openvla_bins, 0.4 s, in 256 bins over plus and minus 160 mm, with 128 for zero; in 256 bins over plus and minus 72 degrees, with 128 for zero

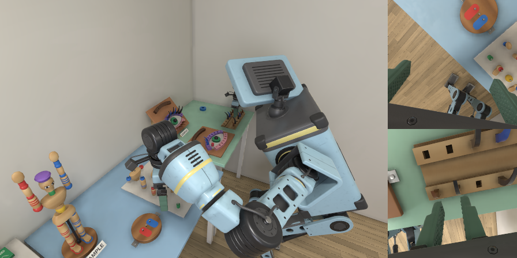R 298 -102 1415, 0 85 52, 44 -47 76, 24. L -91 195 626, -1 85 53, -9 -53 85, 110. Base. Camera 1492, -1 -85 -53

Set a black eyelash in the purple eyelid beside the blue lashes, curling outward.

132 161 154 128 129 129 56 128 128 128 128 128 128 255 128 128 128
